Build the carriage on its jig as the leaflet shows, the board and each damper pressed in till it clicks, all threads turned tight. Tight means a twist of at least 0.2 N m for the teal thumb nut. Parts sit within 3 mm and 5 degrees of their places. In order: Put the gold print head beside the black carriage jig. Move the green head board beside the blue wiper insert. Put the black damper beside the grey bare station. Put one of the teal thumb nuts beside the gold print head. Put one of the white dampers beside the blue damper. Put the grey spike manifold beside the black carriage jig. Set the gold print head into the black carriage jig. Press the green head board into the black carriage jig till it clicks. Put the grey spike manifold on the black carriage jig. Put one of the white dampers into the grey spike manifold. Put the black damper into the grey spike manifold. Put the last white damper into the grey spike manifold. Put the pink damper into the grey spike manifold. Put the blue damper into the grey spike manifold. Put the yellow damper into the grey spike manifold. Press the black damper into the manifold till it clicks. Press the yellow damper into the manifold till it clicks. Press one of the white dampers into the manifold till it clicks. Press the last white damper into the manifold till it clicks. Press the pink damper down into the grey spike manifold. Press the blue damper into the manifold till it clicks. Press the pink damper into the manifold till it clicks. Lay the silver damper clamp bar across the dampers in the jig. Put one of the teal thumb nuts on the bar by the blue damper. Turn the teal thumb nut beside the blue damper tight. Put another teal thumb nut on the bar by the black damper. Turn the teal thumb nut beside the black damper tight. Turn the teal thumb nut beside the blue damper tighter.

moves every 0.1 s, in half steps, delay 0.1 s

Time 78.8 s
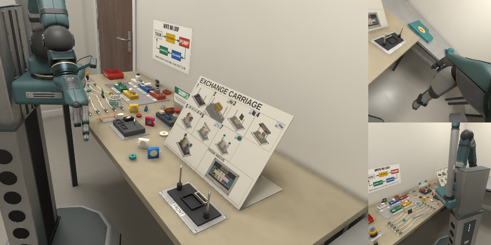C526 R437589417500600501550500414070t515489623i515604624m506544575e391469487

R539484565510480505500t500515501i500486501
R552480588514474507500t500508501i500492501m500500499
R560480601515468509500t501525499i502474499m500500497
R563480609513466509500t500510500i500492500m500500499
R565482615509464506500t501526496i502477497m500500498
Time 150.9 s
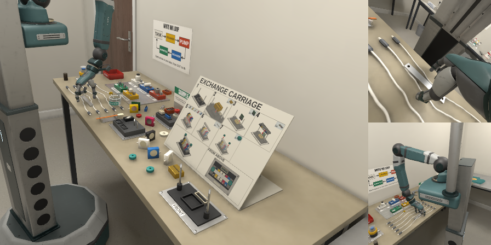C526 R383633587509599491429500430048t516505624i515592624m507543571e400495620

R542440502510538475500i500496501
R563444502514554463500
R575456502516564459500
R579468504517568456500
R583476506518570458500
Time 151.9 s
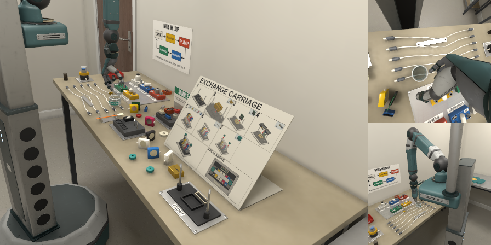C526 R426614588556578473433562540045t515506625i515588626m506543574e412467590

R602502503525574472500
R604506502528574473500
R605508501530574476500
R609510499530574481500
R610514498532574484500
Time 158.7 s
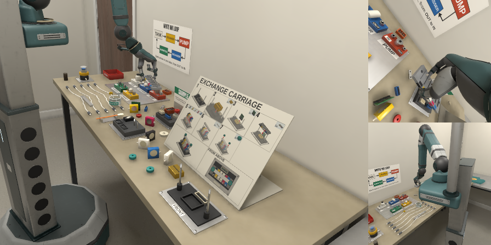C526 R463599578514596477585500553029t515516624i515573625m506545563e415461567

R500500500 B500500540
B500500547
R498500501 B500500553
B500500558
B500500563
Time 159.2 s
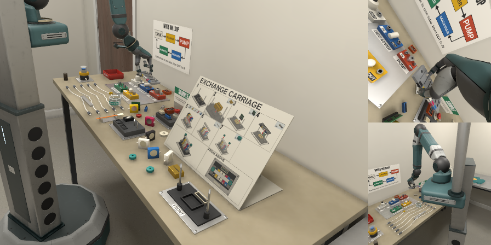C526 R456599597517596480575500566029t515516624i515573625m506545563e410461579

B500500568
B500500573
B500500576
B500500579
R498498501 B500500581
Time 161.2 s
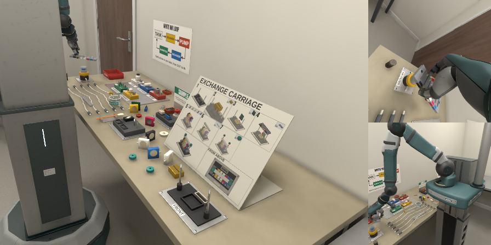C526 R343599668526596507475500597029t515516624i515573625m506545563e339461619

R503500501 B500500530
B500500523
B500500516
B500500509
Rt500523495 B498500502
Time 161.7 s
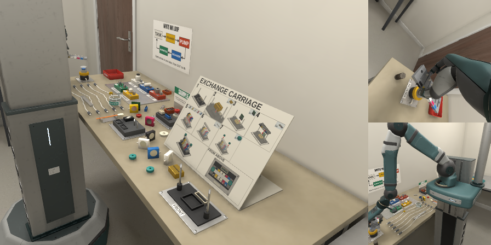C526 R330599668525596509465500594029t515516624i515573625m506545563e331461619

B494500495
R502498499 B487500489
B479500484
B472501479
R503498498 B466501474
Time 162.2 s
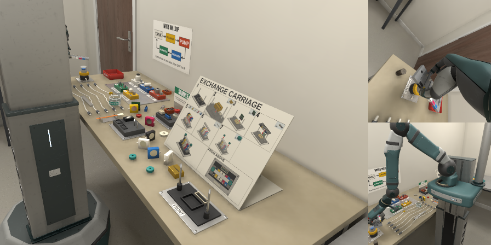C526 R336599664525596509467500594028t513516624i515573625m506545563e336461615

B460501472
B453501468
B448502463
Rt503522496 B444502459
B440502457
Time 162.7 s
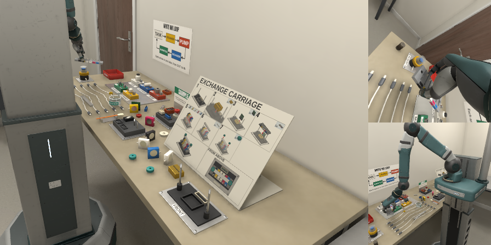C526 R364599645526596506478500598028t513516624i515573625m506545563e358461596

R500500500500502500500 B435503454
Rt502516498i502484497 B432503451
Rt501518497i502482496 B430503451
Rt502521496i503480495 B429503450
Rt502523495i503478494 B428504448
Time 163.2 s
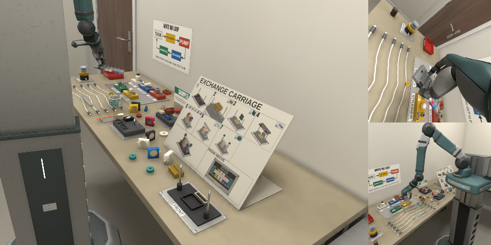C526 R405599606526597501498500600029t514515624i515573625m506545563e392461555

B428504448
B428504450
B429504451
B431503452
B434503454
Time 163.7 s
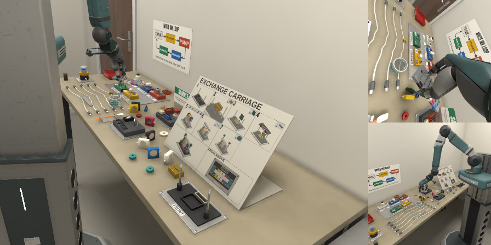C526 R438599560526597495518500598028t514516624i516573625m506545563e416461513

B437503455
B441503458
B445502463
B450502466
B456502469
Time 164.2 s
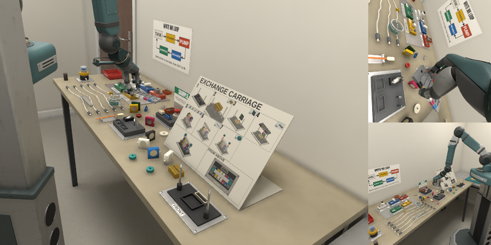C526 R456599521525597492532500595028t514516624i516573625m506545563e426461482

B463502473
B469501479
R498500501 B475501484
B482501489
B490501493
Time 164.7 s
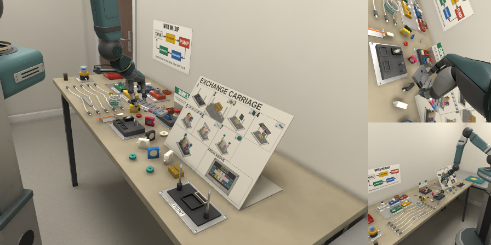C526 R465599493524597489541500591028t514516624i516573625m506545563e432461457

hold
Rt503522496
R501500502
hold
hold
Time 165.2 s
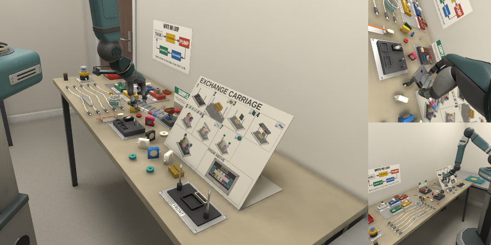C526 R466599491524596489542500591029t515516624i516573625m506545563e432461456

hold
hold
R500498500500500500500
R500490500
R502480496
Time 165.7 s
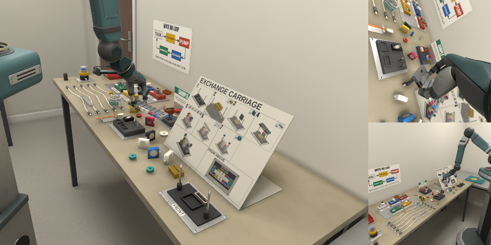C526 R466599491524597489542500591029t515516624i516573625m506545563e432461455

R514476481500504500500
R528478463499510498500
R548486441499516498500
R560496423499522498500
R568502414498524497500
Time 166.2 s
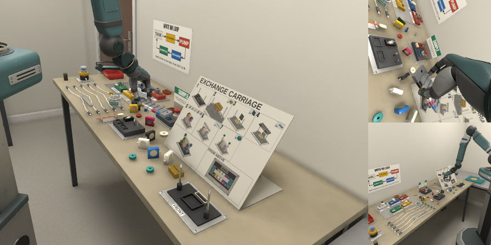C526 R472594484524596487548500588029t515516624i516573625m506545563e433457449

R570504410498524497500
R569504408498524497500
R569506408498524497500
R569506408498524497500
R571506407498524497500
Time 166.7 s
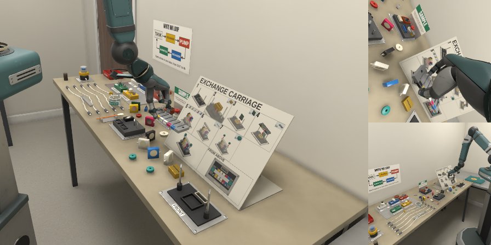C526 R489595461522596481567500575029t515516624i516573625m506545563e442458437

R571508407498522497500
R568508406498522497500
R568508406496520498500
R567510407496520498500
R565512406496520498500
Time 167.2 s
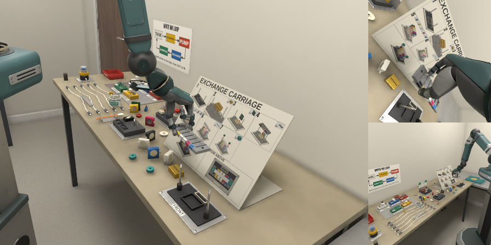C526 R509597434519595474582500558029t515516624i516573625m506545563e452463421

R563514405496518498500
R563516405496516498500
R561520406496516498500
R558524406498516497500
R554528406495516496500
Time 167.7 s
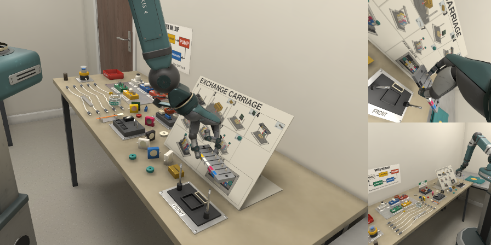C526 R525601412516594469589500545029t515516624i516573625m506545563e458469411

R548534405495514496500
R545542407496512498500
R540554415496512498500
R534568423496510498500
R523578443496506498500
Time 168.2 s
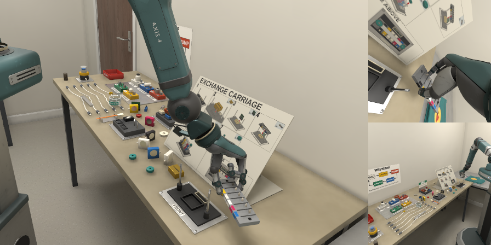C526 R538612387513593464594499533029t515516624i516573625m506545563e465484398

R514582463496504498500
R506570480
R502552492
R500528500
hold
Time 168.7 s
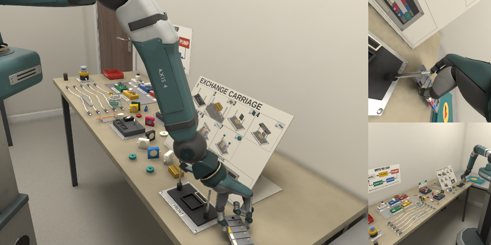C526 R541631378513592462596499529029t515516624i516573625m506545563e469503393

hold
hold
hold
hold
hold
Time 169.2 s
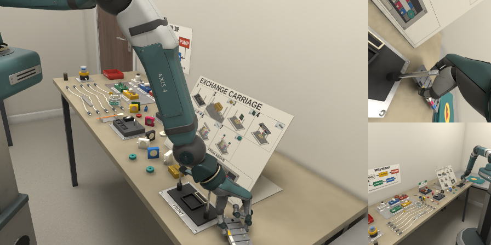C526 R541632378513592462596499529029t515516624i516573625m506545563e470504393

R498498501
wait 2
R500500500
hold
R500506500
R500516500
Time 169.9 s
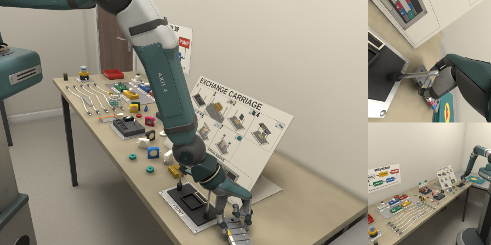C526 R541632378513592462596499530029t515516624i516573625m506545563e470504393

R500520500
R500518500
R500512500
R498508501
R498506501
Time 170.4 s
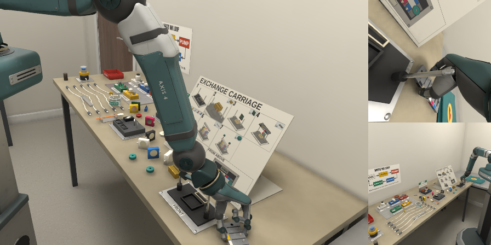C526 R541636378513592462596499530029t515516624i516573625m506545563e470508393

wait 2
Rt501511499i501489498
Rt499500500i500499500
Rt500498500i500502500
Rt500496500i500504500
Rt501495500i500509500m500499503
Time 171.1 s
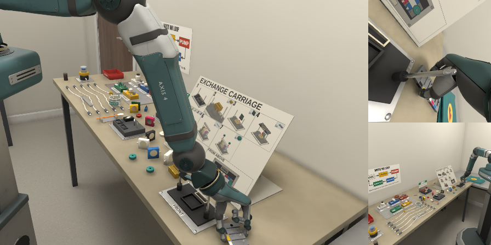C526 R541636378513592462596499530031t514514624i516574625m506545563e470508393

Ri500509500m500499506
Rt502495500i500508500
Ri500505500m500500506
Rt503496500i500501500m500500506
R498502501t502500500
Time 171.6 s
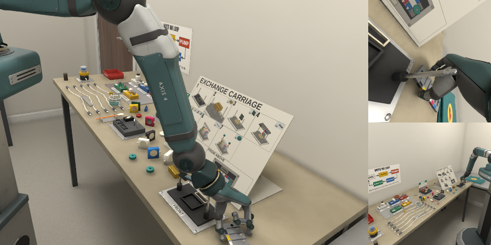C526 R542636378513592462595499530039t514511624i515584625m506544569e470508393

Rt502508500i500493500m500500502
R498500501t502517499i501485499m500500497
R498496501t503524497i502479497
R500490500t502518497i501485497m500500497
R500474504t500509499i500492499m500500497
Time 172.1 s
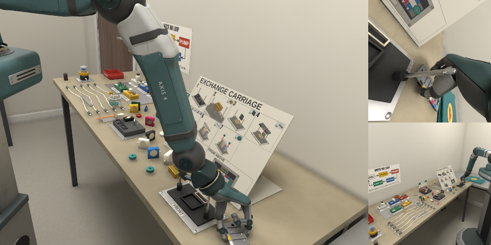C526 R541636378513592462596499530027t515519624i516577625m506544571e470508393

R500452507500498500500t499500500i499501500m500500497
R503432524500496500500t500499500m500500497
R506422551501492502500m499500500
R501430575502490503500m500500502
R489446595504488502500t500496500i500502500m500500504
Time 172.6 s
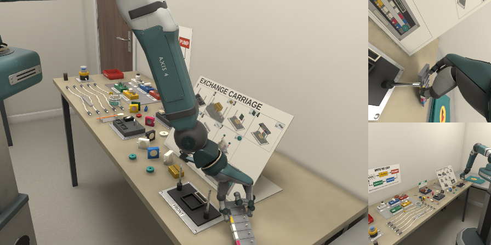C526 R542622384514592463594499533029t515518624i515578625m506544567e468495397

R476466603506488501500t500494500i500504500m500500506
R461482606507488500500
R447494603507490500500
R438502599510492501500
R430508595511494502500
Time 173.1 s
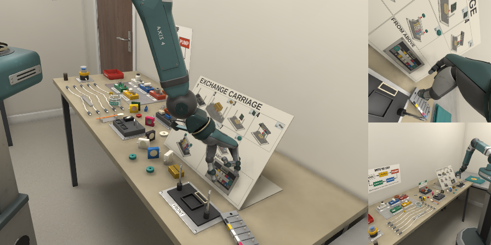C526 R532614413517594470590497544036t515512624i515582625m506544574e465482413

R427514590510494505500
R424522585510494508500
R419526581511496510500
R419532571511498510500
R426540562509498511500
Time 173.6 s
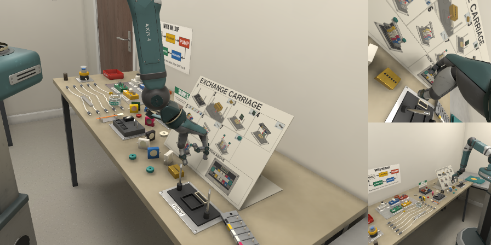C526 R514618434514597480588497548036t515512624i515582625m506544574e463481424

R444544546508498509500
R466542529
R484534515
hold
hold
